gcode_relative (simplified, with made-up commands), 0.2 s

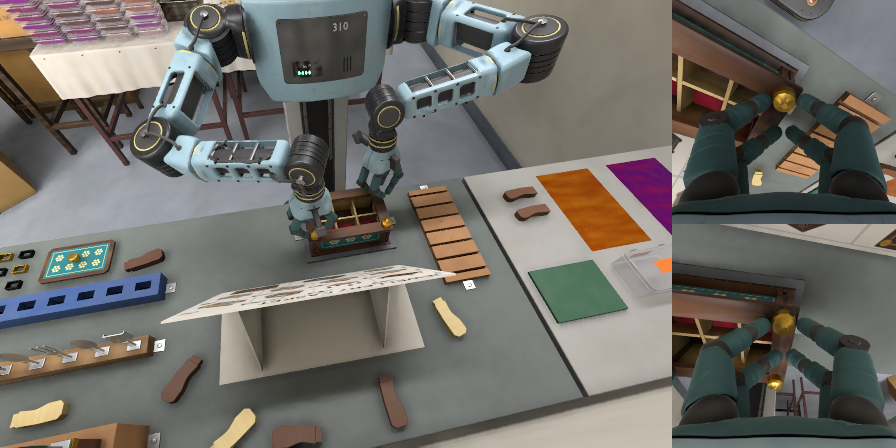R 427 -93 95, -10 -1 -100, 12 -99 0, 25, tips 18 -21 131, 19 20 131, -19 9 128, -19 -9 128. L 354 90 95, 9 5 -99, -46 89 0, 25, tips 19 21 131, 19 -20 131, -19 -10 127, -19 9 127. Base. Camera 840 -119 691, -56 11 -82, 20 98 -1

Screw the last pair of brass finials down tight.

T1 G91 G1 X3.6 Y-6.9 Z-0.1 A-0.3 B-0.3 C23.7 S33.8
T1 M100 (thumb) 0.0 -2.8 -0.7
T1 M100 (index) 0.0 2.6 0.8
T1 M100 (middle) 0.0 7.6 2.0
T1 M100 (ring) 0.0 -7.6 2.0
T2 G91 G1 X-5.0 Y4.9 Z0.3 A-0.3 B-0.3 C23.5 S29.8
T2 M100 (thumb) 0.0 -0.1 0.0
T2 M100 (middle) 0.0 -1.6 0.2
T2 M100 (ring) 0.0 1.6 0.2
